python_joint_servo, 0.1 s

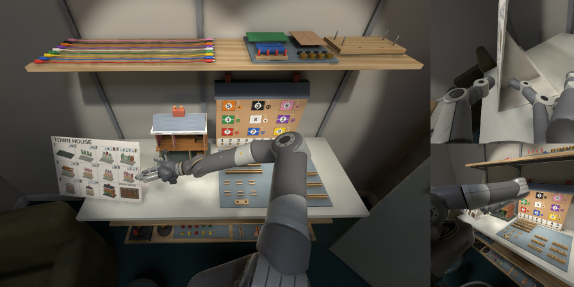R joints 41 84 57 102 51 24 -39, 663 283 130, 32 91 -27, 77 -42 -48, 30, tips 0 -27 176, 30 125 157, 0 25 178, -30 125 157. Torso joints 777. Base. Camera 18 133 889, 68 -21 -70, -30 -96 0
arm.servo_j([0.722, 1.470, 0.997, 1.782, 0.890, 0.414, -0.679])
arm.gripper.move(0.030)
arm.move_thumb(0.000, -0.027, 0.176)
arm.move_index(0.030, 0.125, 0.157)
arm.move_middle(0.000, 0.025, 0.178)
arm.move_ring(-0.030, 0.125, 0.157)
torso.move(0.777)
base.move(0.000, 0.000, 0.000)

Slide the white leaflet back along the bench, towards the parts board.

arm.servo_j([0.698, 1.493, 1.011, 1.764, 0.906, 0.386, -0.684])
arm.move_thumb(0.000, -0.027, 0.175)
arm.move_index(0.030, 0.125, 0.156)
arm.move_middle(0.000, 0.026, 0.178)
arm.move_ring(-0.030, 0.124, 0.157)
